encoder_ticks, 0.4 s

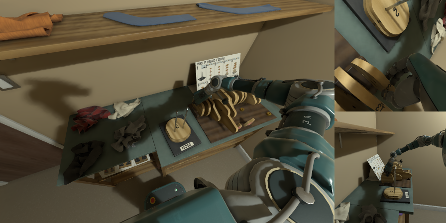R joints 83 72 -109 84 109 -43 -101, 533 -418 130, 40 -34 -85, -1 93 -37, 13, tips 15 31 124, 24 60 126, 6 58 125, -10 40 62, -21 39 56. Torso joints 805. Base. Head -20 53. Camera 122 -31 717, 56 -20 -80, -34 -94 0
2991,2868,806,3001,3288,1559,894,13,15,31,124,24,60,126,6,58,125,-10,40,62,-21,39,56,805,0,0,2048,1819,2654

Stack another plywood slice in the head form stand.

3003,2878,811,3014,3276,1544,905,0,17,53,117,22,49,122,6,49,122,-10,41,58,-21,39,53,805,0,0,2048,1820,2654
